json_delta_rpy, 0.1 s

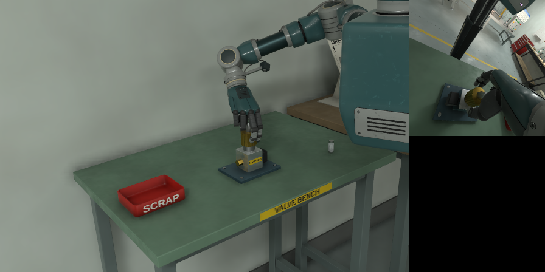R 464 -232 115, 0 0 -100, -75 66 0, 54, tips 15 12 124, 24 81 125, 6 81 125, -10 41 65, -21 40 59. Base. Camera -107 854 604, 52 -77 -37, -84 -54 -6

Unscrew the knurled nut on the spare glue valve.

{"arm": {"position": {"x": -1.0, "y": 0.4, "z": -0.5}, "rotation": {"roll": 0.0, "pitch": 0.2, "yaw": -12.2}, "grip": 0.57}}
